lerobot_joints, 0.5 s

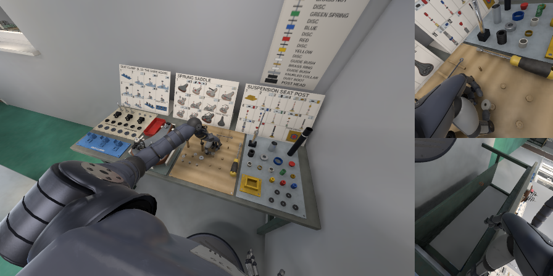R joints -50 12 -5 100 125 -31 135, 229 -164 702, 95 -2 -30, -5 98 -22, 96, tips 15 -12 123, 21 106 124, 4 106 125, -13 107 122, -28 104 102. L joints 21 35 -21 87 56 -71 -2, 521 252 803, -28 -18 -94, -91 37 20, 18, tips 17 -24 107, 17 -70 108, 6 -43 74, -10 -40 66, -22 -39 60. Torso joints 739. Head 32 49. Camera 117 41 1448, 56 35 -75, 52 -85 0
{"right_j1.pos": -50.0, "right_j2.pos": 11.9, "right_j3.pos": -5.0, "right_j4.pos": 99.7, "right_j5.pos": 125.1, "right_j6.pos": -31.1, "right_j7.pos": 134.8, "right_grip.pos": 100, "right_thumb_x.pos": 15.0, "right_thumb_y.pos": -12.1, "right_thumb_z.pos": 123.1, "right_index_x.pos": 21.1, "right_index_y.pos": 105.7, "right_index_z.pos": 124.2, "right_middle_x.pos": 4.0, "right_middle_y.pos": 106.3, "right_middle_z.pos": 125.3, "right_ring_x.pos": -12.5, "right_ring_y.pos": 106.7, "right_ring_z.pos": 121.6, "right_little_x.pos": -28.1, "right_little_y.pos": 104.4, "right_little_z.pos": 102.2, "left_j1.pos": 20.6, "left_j2.pos": 35.1, "left_j3.pos": -20.9, "left_j4.pos": 87.0, "left_j5.pos": 55.6, "left_j6.pos": -71.4, "left_j7.pos": -1.9, "left_grip.pos": 18, "left_thumb_x.pos": 16.9, "left_thumb_y.pos": -24.2, "left_thumb_z.pos": 106.8, "left_index_x.pos": 17.0, "left_index_y.pos": -70.3, "left_index_z.pos": 107.8, "left_middle_x.pos": 6.2, "left_middle_y.pos": -43.2, "left_middle_z.pos": 74.2, "left_ring_x.pos": -9.7, "left_ring_y.pos": -40.3, "left_ring_z.pos": 66.1, "left_little_x.pos": -21.6, "left_little_y.pos": -38.9, "left_little_z.pos": 60.0, "t1.pos": 738.9, "pan.pos": 31.6, "tilt.pos": 48.7}

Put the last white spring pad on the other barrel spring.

{"right_j1.pos": -50.0, "right_j2.pos": 11.9, "right_j3.pos": -5.0, "right_j4.pos": 99.7, "right_j5.pos": 125.1, "right_j6.pos": -31.1, "right_j7.pos": 134.8, "right_grip.pos": 100, "right_thumb_x.pos": 14.9, "right_thumb_y.pos": -12.0, "right_thumb_z.pos": 123.1, "right_index_x.pos": 21.1, "right_index_y.pos": 105.6, "right_index_z.pos": 124.2, "right_middle_x.pos": 3.9, "right_middle_y.pos": 106.3, "right_middle_z.pos": 125.3, "right_ring_x.pos": -12.6, "right_ring_y.pos": 106.7, "right_ring_z.pos": 121.6, "right_little_x.pos": -28.2, "right_little_y.pos": 104.3, "right_little_z.pos": 102.2, "left_j1.pos": 20.2, "left_j2.pos": 34.6, "left_j3.pos": -21.3, "left_j4.pos": 85.5, "left_j5.pos": 55.5, "left_j6.pos": -70.1, "left_j7.pos": -3.4, "left_grip.pos": 17, "left_thumb_x.pos": 16.9, "left_thumb_y.pos": -26.2, "left_thumb_z.pos": 106.8, "left_index_x.pos": 17.0, "left_index_y.pos": -68.4, "left_index_z.pos": 107.8, "left_middle_x.pos": 6.2, "left_middle_y.pos": -43.2, "left_middle_z.pos": 74.2, "left_ring_x.pos": -9.7, "left_ring_y.pos": -40.3, "left_ring_z.pos": 66.2, "left_little_x.pos": -21.5, "left_little_y.pos": -38.9, "left_little_z.pos": 60.1, "t1.pos": 739.0, "pan.pos": 31.6, "tilt.pos": 48.7}
